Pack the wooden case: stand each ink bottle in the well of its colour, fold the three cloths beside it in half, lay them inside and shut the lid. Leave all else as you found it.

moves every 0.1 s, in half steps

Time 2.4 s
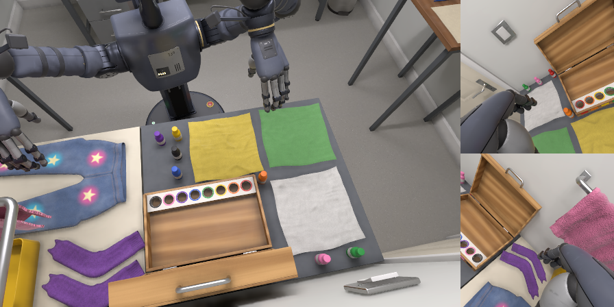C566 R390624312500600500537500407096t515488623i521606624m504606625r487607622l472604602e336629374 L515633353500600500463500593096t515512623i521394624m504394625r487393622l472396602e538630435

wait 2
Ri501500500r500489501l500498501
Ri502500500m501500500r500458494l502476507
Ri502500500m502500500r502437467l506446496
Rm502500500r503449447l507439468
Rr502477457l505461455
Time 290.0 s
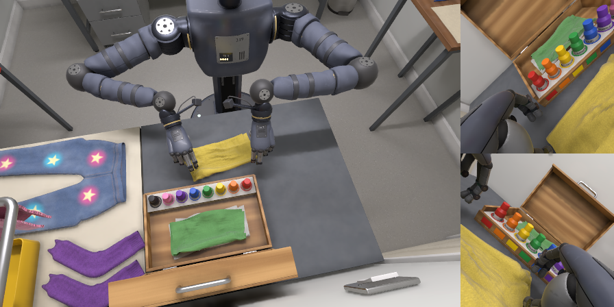C566 R461706334515592464535461415037t515520624i524572625m506572625r490540566l478539559e368670397 L517701341500600500495500600047t515484624i523422625m506422625r490459566l479461559e595652384

R480508480504514502500t500502500
R488516486502510500500
R495520495500506500500
R498518500
R500514500
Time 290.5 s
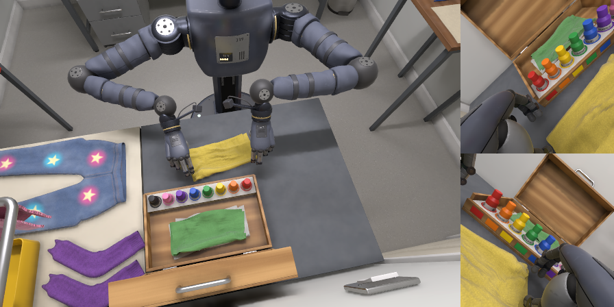C566 R458710331511593464528463412036t515522624i524572625m506572625r490540566l478539559e369672397 L517701341500600500495500600047t515484624i523422625m506422625r490459566l479461559e595652384

R500508500
hold
R500504502
R499502506502500500500t500499500
R497502512504500500500
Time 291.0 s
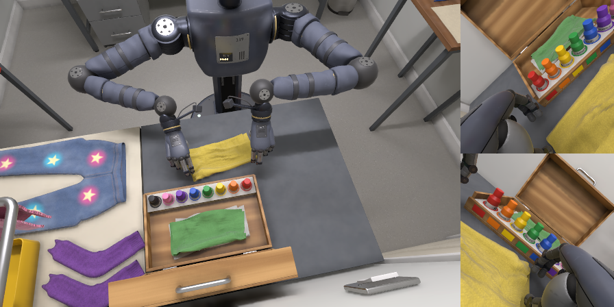C566 R458711331511593465528463411034t515524624i524572625m506572625r490540566l478539559e369672397 L517701341500600500495500600047t515484624i523422625m506422625r490459566l479461559e595652384

R496502516504500500500
R496502518504500502500t500496501
R496502520506500503500
R496502520506500503500t500495501
R496502520506500501500t500494501
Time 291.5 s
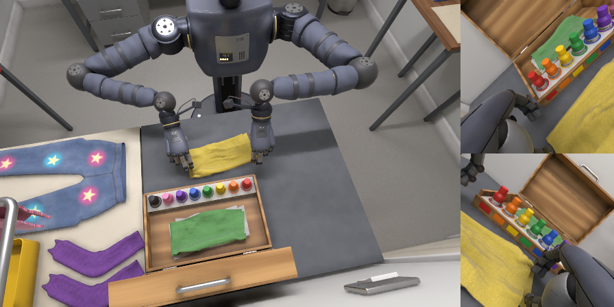C566 R457711336509595469529468410032t515525624i524572625m506572625r490540566l478539559e368671398 L517701341500600500495500600047t515484624i523422625m506422625r490459566l479461559e595652384

R496502520506500501500
R496502520506500501500t500493501
R496502516504500502500t500492501
R497502512504500502500
R497502508t500492501
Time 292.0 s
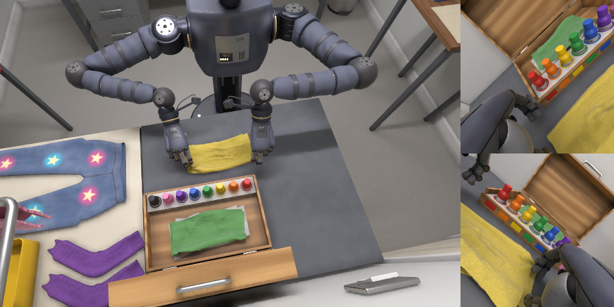C566 R456711340508596473529472408034t515523624i524572625m506572625r490540566l478539559e367670400 L517701341500600500495500600047t515484624i523422625m506422625r490459566l479461559e595652384

R499502506t500492500
R500502504
Rt500492500
Rt500493501
hold
Lt500496500i500504500m500504500
R500498500 Lt500495500m500505500
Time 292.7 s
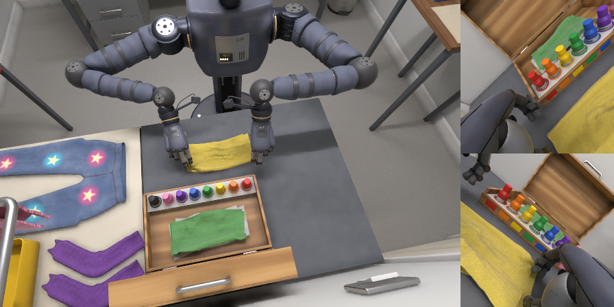C566 R456711341508596473529472408036t515521624i524572625m506572625r490540566l478539559e367670400 L517701341500600500495500600046t515484624i523423625m506423625r490459566l479461559e595652384

R502490500502498500500t500494501 L498502500498498500500t500495500i500504500m500505500
R504482497504498500500 L498504498i500501500m500501500
R507474493504496500500t500501500 L496506498498496500500t501490498i500505499m500504498r500500498l500500498
R511472489504496502500t500505499e506486483 L496506498498496500500t500498500i500501500m500502500r500501500l501500500
R514474486506494503500t500506499 L498508500498496500500t500492499i500504500m500505499r500500498l500500499
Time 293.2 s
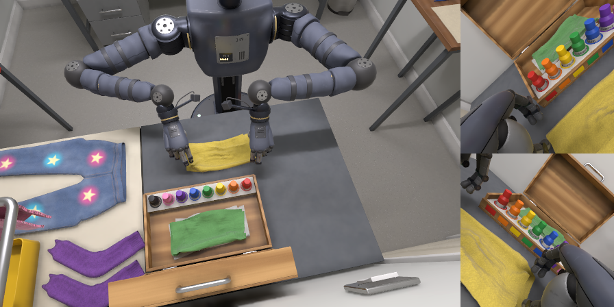C566 R457706340508597477531475408040t515517625i524572625m506572625r490540566l478539559e368668398 L516702341500600498493502600030t516474623i523429625m506429624r490460565l479461558e594653383

R518476482508494503500 L498510498498496500500t499504501i500499501m500498501r500500501l500500501
R520480480510494503500 L498510498498498500500l500500501
R521484478510494503500 L498510498498498500500
R519490476510494503500 L498512500
R519498476510494503500 L498514500e496502498
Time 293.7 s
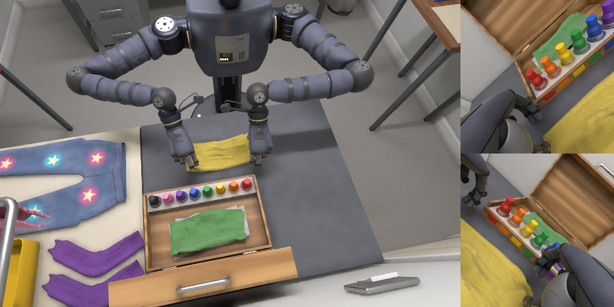C566 R462702335506599486537484409036t515521624i524572625m506572625r490540566l478539559e373666389 L516705340500600497490503599035t515478624i523428626m506428625r490460566l479461559e593654382

R517508476509494505500 L500514500e500498500
R513518479507496505500 L500514500e502504500
R510524485506498503500 L500514500
R505528493502498500500 L498514500
R502530498 L498514500
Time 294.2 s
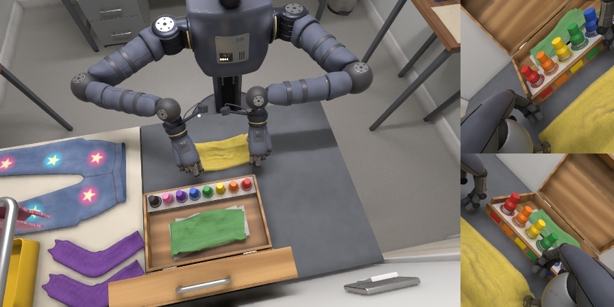C566 R465706330503600492541492409036t515521624i524572625m506572625r490540566l478539559e377668384 L515709340500600497490503599035t515478624i523428626m506428625r490460566l479461559e593656382

R498524500 L500510500
R500518500 L500508500
R500514500 L500510500
R500514500 L500512500
R500510500 L500510500
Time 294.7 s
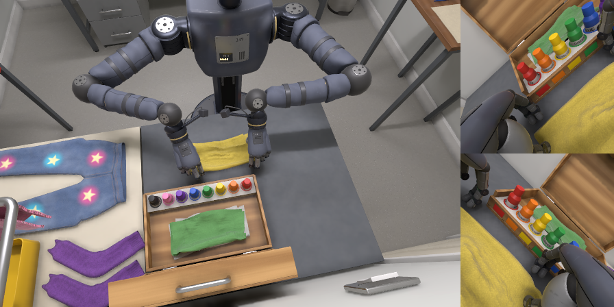C566 R465711330504600492541491409036t515521624i524572625m506572625r490540566l478539559e377670385 L515712340500600497490503599035t515478624i523428626m506428625r490460566l479461559e592658382

R500506500 L500506500
hold
Lt501501500
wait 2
R500502500502500500500t500503500i500496500m500496500 Lt501497500i500505500m500504500
Rt500504500 Lt500496500i500506500m500505500
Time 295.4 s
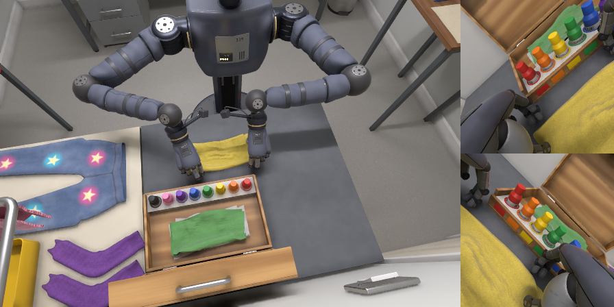C566 R465712330503600493541492409034t515522624i523571625m506572625r490540566l478539559e377670385 L515712340500600497490503599034t515478624i523429626m506428625r490460566l479461559e592658382

R500502500504500502500i500495500m500496500 L500504502i500506500m500505500
R500502500504500502500t500504500i500495500m500496500 L500504500502500500500t501496500i500506500m500505500
R502502500504500502500t500504500i500495500m500496500 Lt501496500i500506500m500505500
R500502500506500503500t500504500i500495500m500496500 L500504500502500500500t501495500i500506500m500505500
R500502500506500503500t500504500i500495500m500496500 L500504500502500500500i500506500m500505500
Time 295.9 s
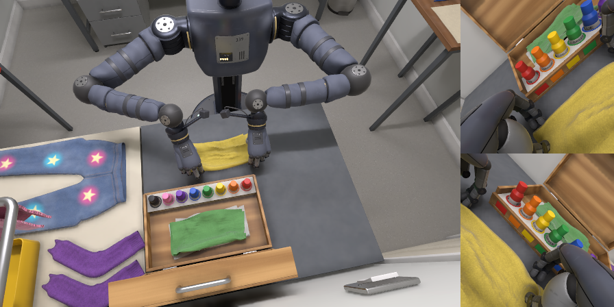C566 R465713331501600496541496409022t515527624i524564625m506565625r490540566l478539559e378670383 L515713340500600498491502600022t514475624i523439626m506437625r490460566l479461559e592658382

R500502500506500503500t500504500i500495500m500496500 L502504500502500500500t501494500i500506500m500505500
Rt500504500i500495500m500496500 L500504500502500500500t501494500i500507500m500505500
R500500500502500500500t500505500i500495500m500495500 Lt500494500i500507499m500505500
R500500500502500500500t500505500i500494500m500495500 Lt500494500i500508499m500505500
Rt500505500i500494500m500495500 L500504502t500494500i500507499m500505500
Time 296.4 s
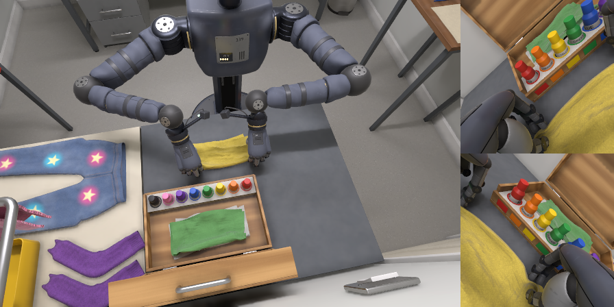C566 R465713331500600500541500409010t515532625i524557626m506558625r490540566l478539559e379669382 L515712340500600499490501600009t515470625i524448626m506444626r490460566l479461559e592658382

Rt500505500i500494500m500495500 Lt500493500i500505499m500506500
Rt500506500i500493499m500495500 Lt500492499m500506499
R500502500t500506500i500493498m500495500 Lt500491499m500507499
Rt500507499m500494499 Lt500491499m500506499
Rt500506499m500493499 Lt500493498i499503499m500503498
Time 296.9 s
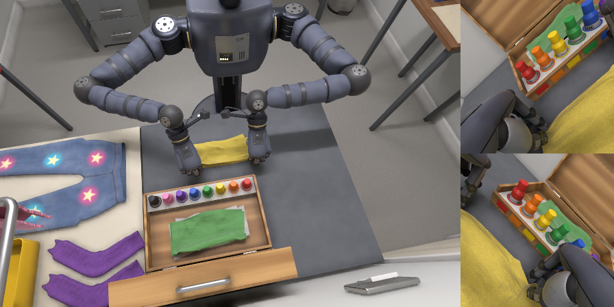C566 R465712331500600500541500409000t514536626i525549625m507553626r490540566l478539559e379669382 L515712340500600499490501600000t515464626i524451625m507449627r490460566l479461559e592658382

Rt501508498i498498499m499497498 Lt501484495i497507497m499508496r500500498l500500498
Rt502516495i497494498m499493496r500500498l501500499 Lt502476491i496511496m498512494r500500497
Rt503524491i496490496m498490494r500500497l501500497 Lt503474490i496512495m498513494l501500497
Rt503526489i496488495m499488493 Lr500500497
Rt503525490r500500497 Lr500500497l501499497
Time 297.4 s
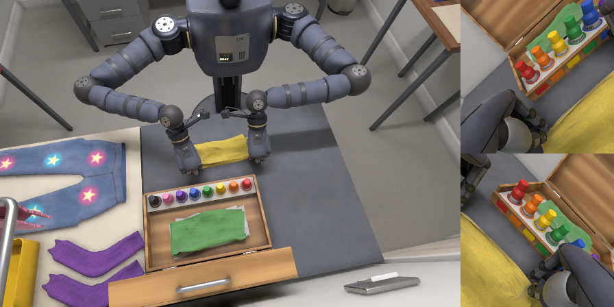C566 R465712331500600500541500409000t514538625i524549625m506552626r490540564l479539557e379669382 L515712340500600499490501600000t514462625i526454624m503453625r490460563l479461557e592658382

Rr500500497l501500498 Li494509496
Rm497488494l501501498 Lr500500497l500500498
Rt503525490r500500497l500501498 Lt503475490l500500498
R500500500t503525489l500500498 L502502500i497512495r500499497l500500498
Rm497487493r500501497l500500498 L502500500t505475489m503509494l500499498
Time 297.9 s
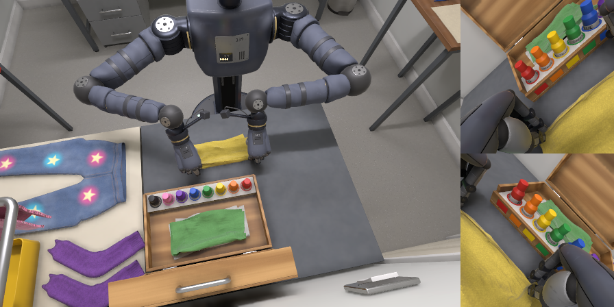C566 R465712331500600500541500409000t514539625i524549625m508552626r490540559l479540554e379669382 L515712340500600499491501600000t513461625i523453625m502453625r490460559l479460553e592658382

R500498502l500501498 L500498502
L498498502500502500500i494509495r499499499l500499499
R500496502r499501499l500501499 L498496502500504500500i494509496r499499499l500499499
R500494502l500501499 L500494502500504500500i495511495
R502490504r500501499e502488498 L500492504500504500500r500499499
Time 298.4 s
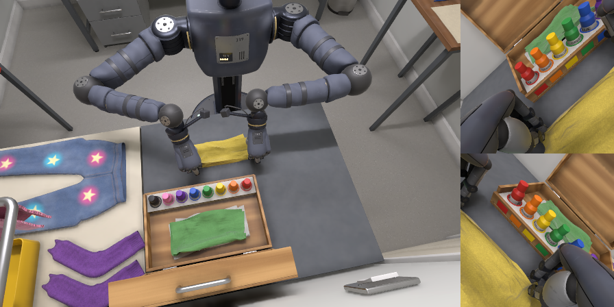C566 R465712331500600500541500409000t514539625i524549625m507552626r490541557l478542551e379669382 L515712341500600500493500600000t512459624i521452625m502452625r490458557l478459551e593657382

R502490504r500501499 L498490504500504500500
R500488502 L498488502500504500500r500499499
R500484502r500501499 L500486502500504500500
R502480502 L500482502500504500500
R502480502 L500480502
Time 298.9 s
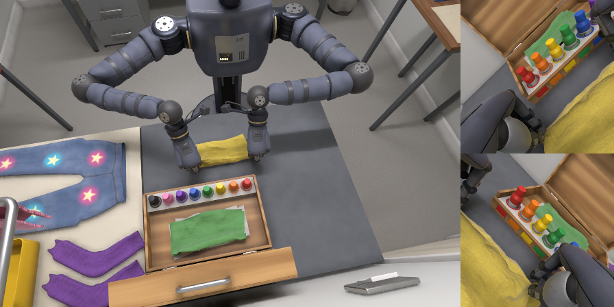C566 R465708332500600500541500409000t514539625i524549625m507552626r490542556l478542551e379667382 L514708341500600500497500600000t511459624i519453624m502451625r490457556l478458551e593656383

R502480502 L498478502500504500500
R502480502 L498480502
R502488502 L500488502
R500496502
Lt506477490
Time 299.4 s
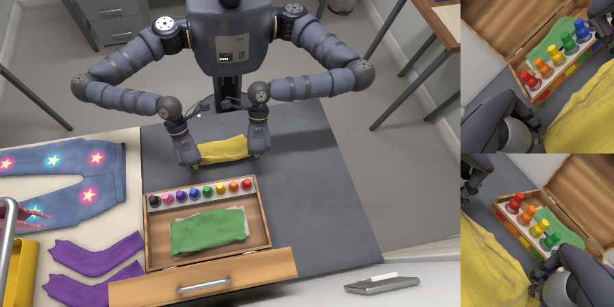C566 R466704333500600500541500409000t514539625i524549625m507552626r490543556l478542551e379665382 L514704342500600500498500600000t511459624i519453625m502452625r490457556l478458551e594654383

hold
L500498500
R500494502 L500492500500502500500
R500484504 L500486502e498486502
R499472506500502500500 L497474506500504500500e502478504
R499464508 L497464508500506500500
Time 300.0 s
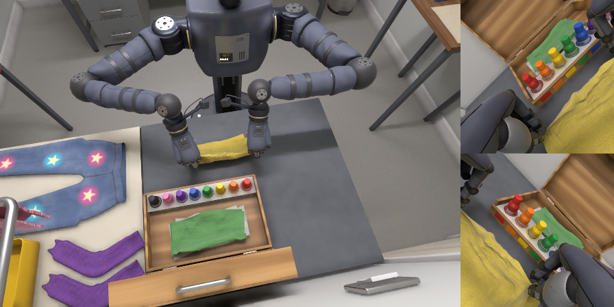C566 R465701333500600500541500409000t514539625i524549625m507552626r490543556l478542551e379664382 L514701342500600500500500600000t511459624i519453625m502452625r490457556l478458551e594651383

R499458508 L497456508500506500500
R497454508500502500500 L497454506500504500500
R496454503 L498454504
R496454502 L496454500500502500500
R496454498498500500500 L494454497
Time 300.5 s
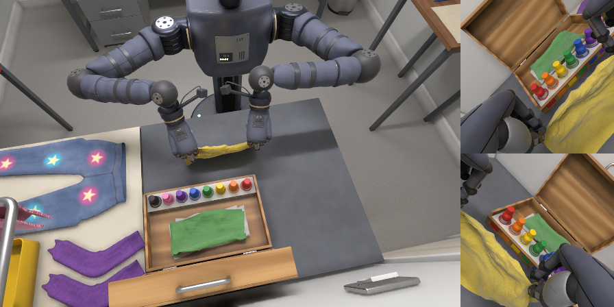C566 R465689335500600500540500408000t514539625i524549625m507552626r490543556l478542551e380660381 L513689343500600500504500600000t511459624i519453625m502452625r490457556l478458551e594645385

R497454496e500478500 L495454495498502500500
R495454491 L495456491
R493456489 L493456487498500500500
R492458485498500500500 L492458485
R490460481 L490458481498500500500
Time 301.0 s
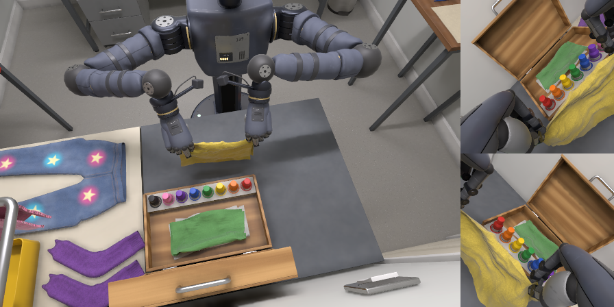C566 R463677332500600498540498408000t514539625i524549625m507552626r490543556l478542551e381655381 L511677341500600498504502600000t511459624i519453625m502452625r490457556l478458551e591640384

R490460479498500498500 L490462479
R490464479 L490466479498500500500e484478500
R490470479498500500500 L492470481
R492474483 L492474483498500502500
R495482489 L493480487
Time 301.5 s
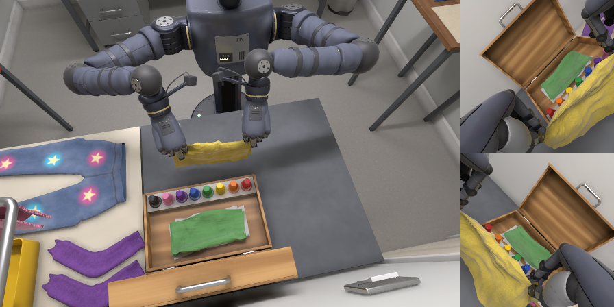C566 R460668326501600497540497408000t514539625i524549625m507552626r490543556l478542551e382652380 L509668335500600497504503600000t511459624i519453625m502452625r490457556l478458551e587635384

R497488494 L497488494
R498494496 L500494498
hold
hold
hold
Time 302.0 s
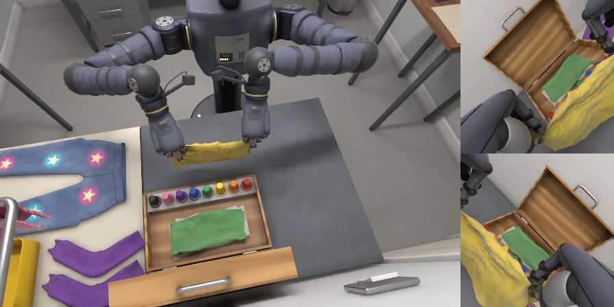C566 R460666325501600497540497408000t514539625i524549625m507552626r490543556l478542551e382652379 L508666334500600497504503600000t511459624i519453625m502452625r490457556l478458551e586635384

hold
hold
hold
hold
L500500500
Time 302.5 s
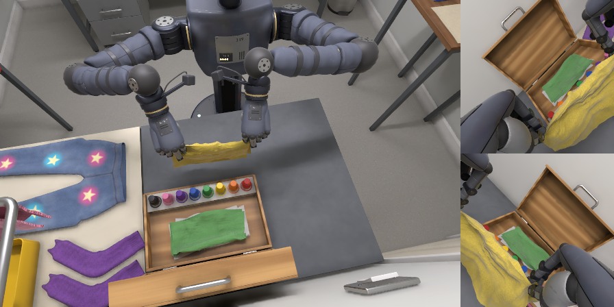C566 R460666325501600497540497408000t514539625i524549625m507552626r490543556l478542551e382652380 L508666334499600497504503600000t511459624i519453625m502452625r490457556l478458551e586635384

hold
hold
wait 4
L500500500
hold
hold
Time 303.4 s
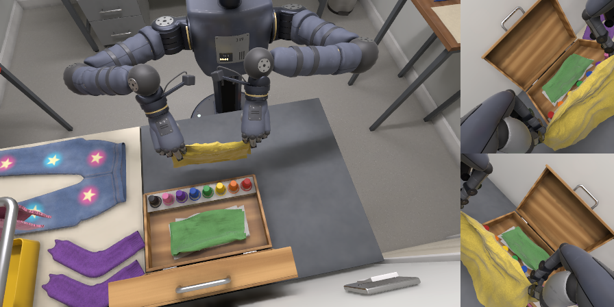C566 R460666325501600497540497408000t514539625i524549625m507552626r490543556l478542551e382652380 L508666334500600497504503600000t511459624i519453625m502452625r490457556l478458551e586635384

R499498494 L499498494
R496496483 L496496483
R493494471 L493494471498500500500
R490492463498500498500e504496497 L490494463
R489492456e507494495 L489492456
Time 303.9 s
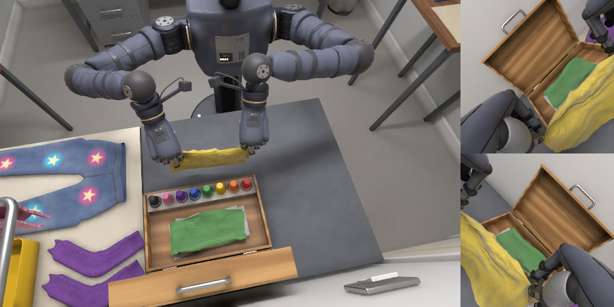C566 R458665318502600496540496408000t514539625i524549625m507552626r490543556l478542551e384652378 L507665327500600496504504600000t511459624i519453625m502452625r490457556l478458551e583635382

R489492454498500500500 L489492454498500500500
R490494452498500500500 L490494452
R490496450496500500500 L490496450496500500500
R490498450 L490496450
R492500453 L490498452
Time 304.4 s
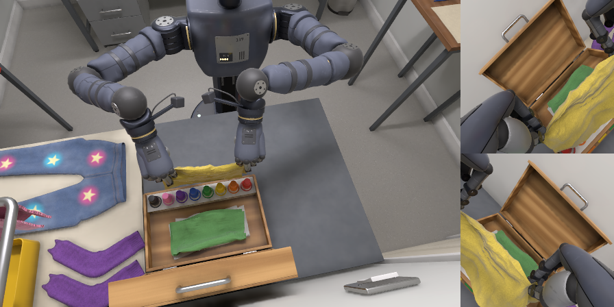C566 R456663306502600495540494408000t514539625i524549625m507552626r490543556l478542551e387651375 L504663315500600494505506600000t511459624i519453625m502452625r490457556l478458551e575635379

R492500453498498498500 L492502453496502500500
R492502453496498498500 L494504451
R492502453 L494502453e471502492
R492504453496500500500 L491504455496500502500e471502492
R495512459 L495512459e477510491
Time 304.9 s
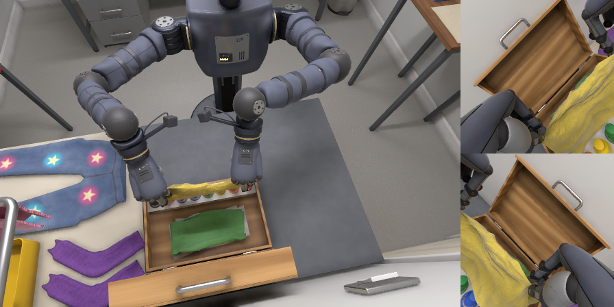C566 R453664292504600492541492409000t514539625i524549625m507552626r490543556l478542551e392652371 L501665301500600492505508600000t511459624i519453625m502452625r490457556l478458551e567637377

R498522468 L498522466e483516492
R501534476 L501534476e493518493
R500544486 L502542486
R500544496 L500542496
R500540502e487512508 L500540502
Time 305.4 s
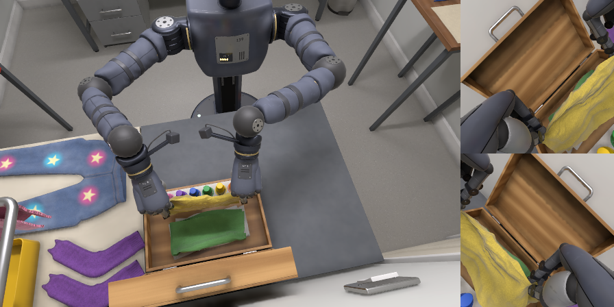C566 R453674287503600492541492409000t514539625i524549625m507552626r490543556l478542551e393656370 L502673296500600491505509599000t511459624i519453625m502452625r490457556l478458551e566642375

R499532506 L499534506
R499526506 L499528506
R500520504 L500520504500502500500
R498514502 L500512502
R500506502 L502506502500500500500
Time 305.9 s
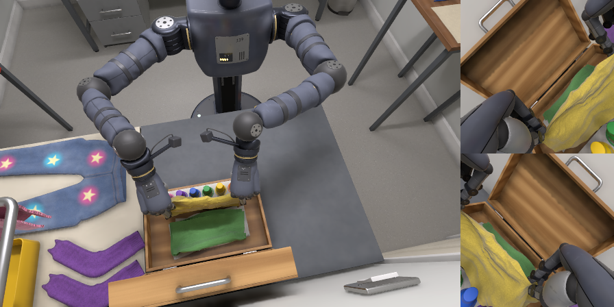C566 R453681288503600492541491409000t514539625i524549625m507552626r490543556l478542551e391659372 L501681297500600491506509599000t511459624i519453625m502452625r490457556l478458551e567646374

hold
hold
hold
hold
hold
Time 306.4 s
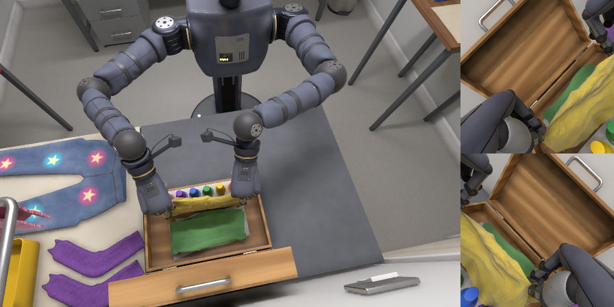C566 R453681289503600492541491409000t514539625i524549625m507552626r490543556l478542551e390659372 L501681297500600491506509599000t511459624i519453625m502452625r490457556l478458551e568646374

hold
hold
hold
hold
hold
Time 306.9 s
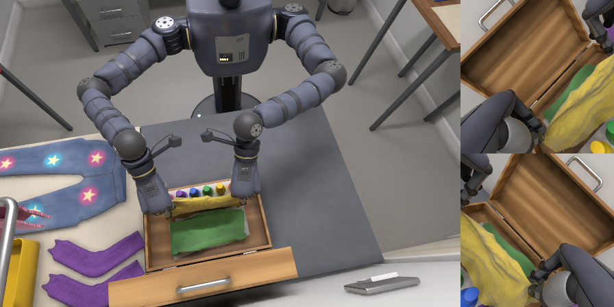C566 R453681289503600492541491409000t514539625i524549625m507552626r490543556l478542551e390659372 L501681297500600491506509599000t511459624i519453625m502452625r490457556l478458551e568646374

hold
hold
hold
hold
R500502496 L500502496
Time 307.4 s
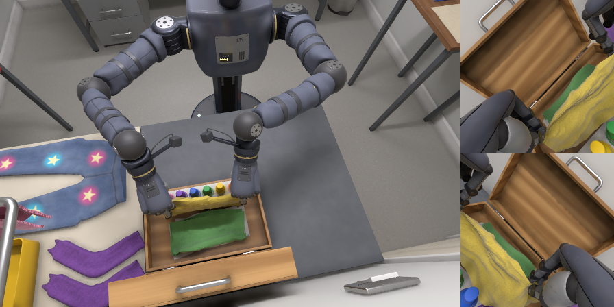C566 R453681288503600492541491409000t514539625i524549625m507552626r490543556l478542551e390659372 L501681297500600491506509599000t511459624i519453625m502452625r490457556l478458551e568646374

R501508492498500500500 L501506492498500500500
R503512488 L502512486
R502514484496500498500 L504516484496500500500
R502514480 L504514482496500502500
R503512478496500498500 L507512479496500502500
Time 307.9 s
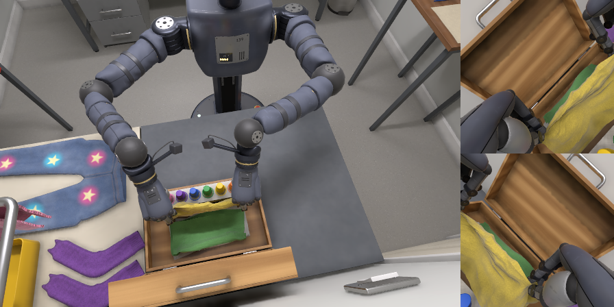C566 R453684285505599490541489409000t514539625i524549625m507552626r490543556l478542551e392661371 L502684293499599489506511599000t511459624i519453625m502452625r490457556l478458551e567648374

R505510478496500500500 L505512478496500500500
R505512478496500500500 L504512480496500500500
R504514480496500498500 L504512480496500500500
R504512480496500498500 L505512478496500500500
R504512480496500500500 L505512478496500502500
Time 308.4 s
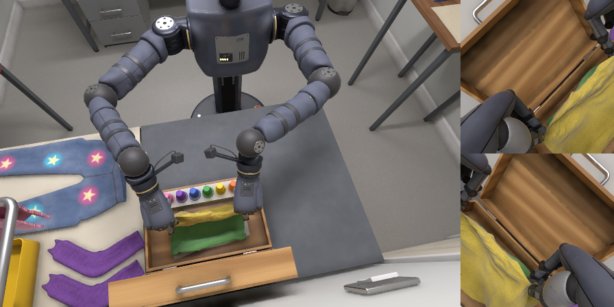C566 R455687278506599486541485410000t514539625i524549625m507552626r490543556l478542551e395663369 L503687287499599485506515599000t511459624i519453625m502452625r490457556l478458551e565651373

R504514480496500500500 L504514480496500502500e494504497
R504516480496500498500 L506516481496500500500
R502514480496500498500 L506514483496500500500
R502514482496500500500 L504516482496500500500
R504516482496500500500 L504516482494500499500
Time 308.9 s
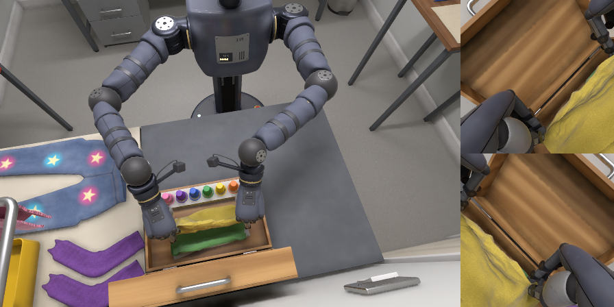C566 R456691273507598483541482411000t514539625i524549625m507552626r490543556l478542551e397665367 L505692281499598482506518598000t511459624i519453625m502452625r490457556l478458551e564653372

R504518482496500498500 L506516483494500501500
R502516482494500497500 L506516483496500502500
R502516484 L506518483496500500500
R502518484496500498500 L504518484494500499500
R504518484496500498500 L506518485
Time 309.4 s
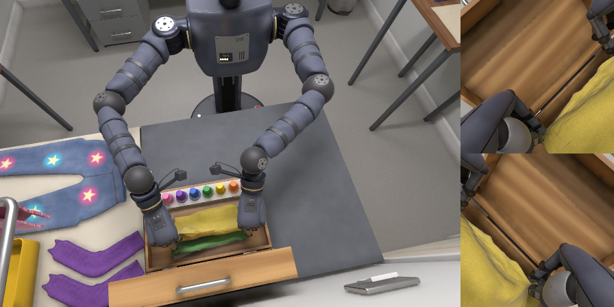C566 R457696268510597480540477411000t514539625i524549625m507552626r490543556l478542551e400668366 L506696277499597477506523597000t511459624i519453625m502452625r490457556l478458551e562657372

R502518484494500499500 L506518485496500502500
R502520484494500499500 L506520487494500501500
R502520486496500498500 L505520489
R501518488496500498500 L507518489496500500500
R501514490 L505516489496500500500
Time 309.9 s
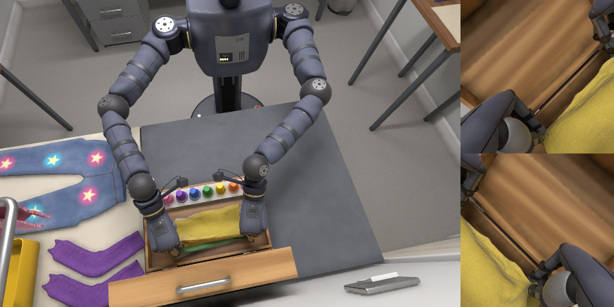C566 R457701264511596476540474412000t514539625i524549625m507552626r490543556l478542551e402671365 L507701273498597474506526596000t511459624i519453625m502452625r490457556l478458551e562661371

R501512492498500500500 L503510492
R500508496 L502506496498500500500
R500502498498500500500 L502504498
hold
hold
hold
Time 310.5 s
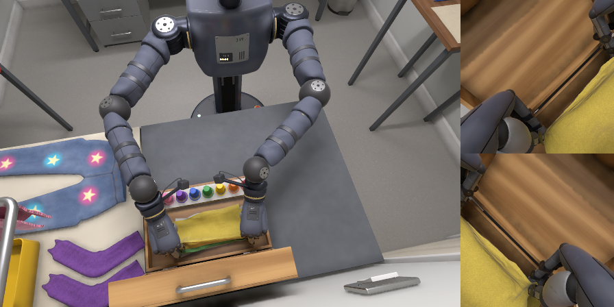C566 R458703263511596475540472413000t514539625i524549625m507552626r490543556l478542551e403672365 L508703272498596472506528596000t511459624i519453625m502452625r490457556l478458551e561662371

R498504504t503522491i497490496m499490494r500500501l500500501 L500502502t506480492i501510496m503509495r500500501
R497506506t502510496i500502500m499499497r500500503 L500504504t505493497i503501499m504500498r500501504l501502502
R497506506t501495499i500511500m499509499r500498508l501499504 L499506506t503507500i503488501m504488500r500502508l501502505
R499504506t501489500i500511500m499512500r500498505l501498505 L499504506t502513501i502482502m502485500r500501506l501502508
R501504506t501486500i500515500m500512500r500499503 L499504506t501514501i502482501m501486500l500501506
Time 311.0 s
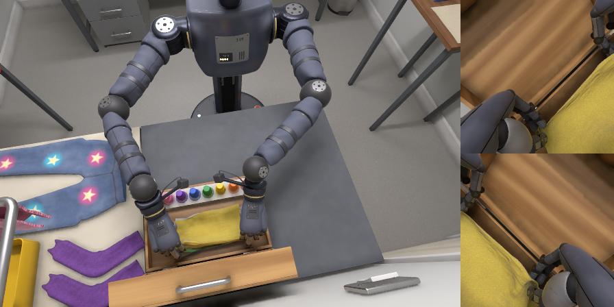C566 R457704264511596475540472413013t515533624i524559626m506562625r490541562l479540555e401673366 L507704273499596472506528596012t515467624i523441626m506439625r490459563l479461557e562662372

R501502506t500492501i500508500m500506501r500500502 L499502506t500508500i501488499r500500502
Rm500502500l500500502 Li500496499m500498500r500500502
R500500502m500499500r500500502 L500498504
R500496500r500500502l500500502 L498496502i500501500r500500501
R500494498 L500494496r500501501
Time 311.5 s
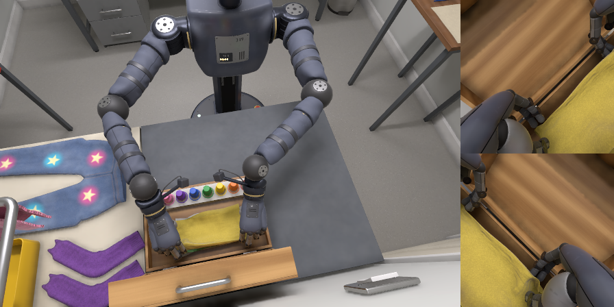C566 R457704265511596475540472413022t515528625i524565626m506565625r490541565l479540558e401673366 L507704273499596472506528596023t515472624i524434625m506434625r490459565l479461559e563662372

R501488492498500498500l500499501e505488495 L501488492498500500500
R503484488r500500501 L501484490496500502500
R503478488498500500500l500499501 L503480488
R503478490 L503478490500500500500
R500472496502500500500 L500472496504500498500
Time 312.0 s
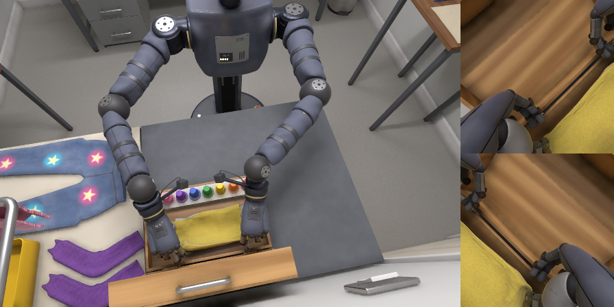C566 R458699262512596474540471413022t515528625i524565626m506565625r490541566l478539560e403670364 L508699271498596471506529596022t515472624i524435625m506434625r490460566l479461559e561661371

R500466504506500503500 L498466504508500499500e488470501
R498458516509500505500 L496458516510500499500e492466499
R497454528511500505500 L497456526512500499500
R494460536511500505500 L494460536512500499500
R494468536509500505500 L494466536510500499500
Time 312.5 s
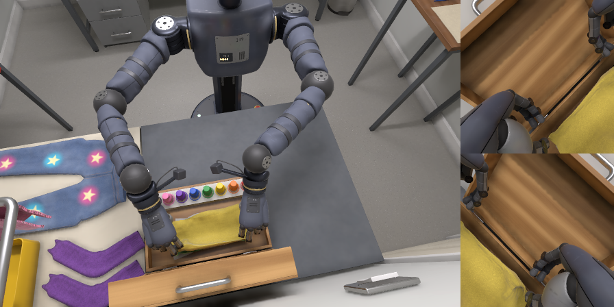C566 R457689268508598483541481411022t515528625i524565626m506565625r490541566l478539560e402664364 L507689277499598481506519598022t515472624i524435625m506434625r490460566l479461559e561653372

R495482522 L495482524
hold
hold
hold
R502504502498502498500t500505500i500495500m500496500 L505494509
